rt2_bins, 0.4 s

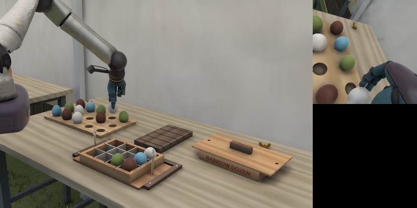R 498 322 93, 0 0 -100, 24 97 0, 38, tips 15 20 124, 24 73 126, 6 73 125, -10 41 59, -21 40 53. Base. Camera 153 -1003 515, 37 88 -29, 93 -37 3

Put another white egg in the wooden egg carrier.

0 117 39 132 129 132 128 195 128 128 128 128 128 128 128 128 128 128 129 127 128 129 127 128 128 128
